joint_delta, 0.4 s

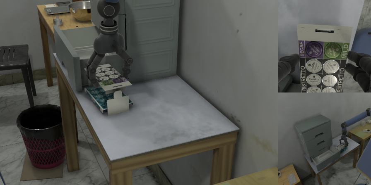R joints 83 41 -104 113 -72 -11 -20, 645 -162 105, -1 6 -100, -100 -3 1, 100, tips 0 -65 177, 15 57 178, -15 57 178. Torso joints 787. Base. Camera 224 -1342 695, 37 81 -46, 91 -42 0

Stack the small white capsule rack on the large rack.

R494503500500508493495485t500507500i500494500m500494500 B500500500
